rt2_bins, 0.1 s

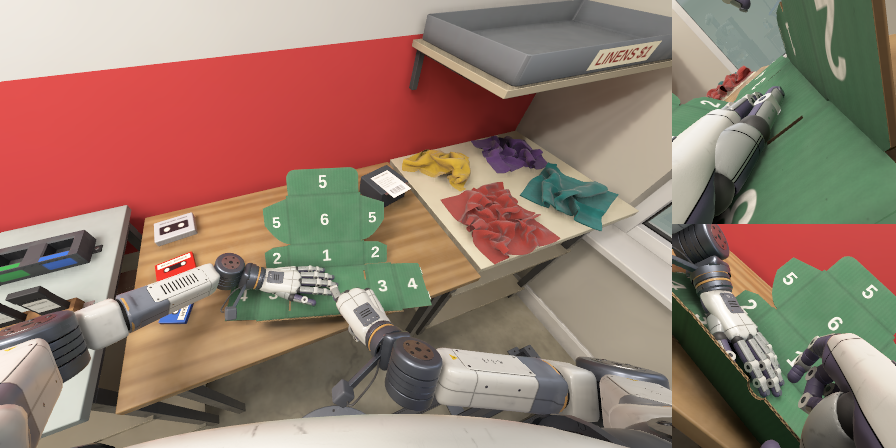R 342 -31 815, 33 15 -93, 84 41 36, 37, tips 15 11 113, 15 83 114, 6 44 74, -10 40 66, -21 39 59. L 439 69 685, -3 -45 -89, 4 89 -45, 29, tips 54 -104 74, 27 -144 97, 4 -154 101, -18 -145 96, -39 -123 85. Base. Camera 125 -3 1380, 65 -3 -76, -5 -100 0

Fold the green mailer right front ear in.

0 131 122 129 126 131 141 157 128 128 128 128 128 128 128 128 128 128 128 128 128 128 128 128 128 128 128 128 128 217 128 128 128 128 128 128 128 128 128 128 129 129 128 128 128 128 128 128
